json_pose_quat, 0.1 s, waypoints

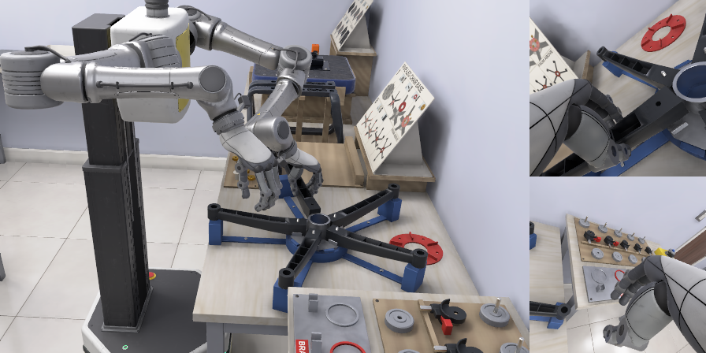R 362 -580 1093, 0 0 -100, 77 -64 0, 39, tips 14 23 134, 25 78 135, 7 79 136, -11 79 131. L 491 -161 879, -5 13 -99, -96 -29 1, 28, tips 15 -29 134, 25 -73 135, 7 -73 135, -11 -73 131. Base. Camera 380 -1512 1620, 0 89 -46, 100 2 4
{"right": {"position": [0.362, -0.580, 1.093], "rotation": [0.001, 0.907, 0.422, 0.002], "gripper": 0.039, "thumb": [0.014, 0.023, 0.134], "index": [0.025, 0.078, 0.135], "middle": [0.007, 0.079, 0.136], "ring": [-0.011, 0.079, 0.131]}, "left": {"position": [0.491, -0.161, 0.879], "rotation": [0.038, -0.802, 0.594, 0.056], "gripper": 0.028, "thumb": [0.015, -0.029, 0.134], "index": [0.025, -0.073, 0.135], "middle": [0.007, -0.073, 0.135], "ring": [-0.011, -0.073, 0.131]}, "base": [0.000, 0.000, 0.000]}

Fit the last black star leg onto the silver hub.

{"right": {"position": [0.362, -0.581, 1.092], "rotation": [0.001, 0.905, 0.425, 0.001], "index": [0.025, 0.079, 0.135], "middle": [0.007, 0.078, 0.136]}, "left": {"position": [0.490, -0.160, 0.875], "rotation": [0.037, -0.802, 0.594, 0.052], "gripper": 0.013, "thumb": [0.015, -0.066, 0.119], "index": [0.022, -0.051, 0.127], "middle": [0.006, -0.061, 0.131], "ring": [-0.012, -0.068, 0.130]}, "base": [0.001, -0.001, 0.000]}
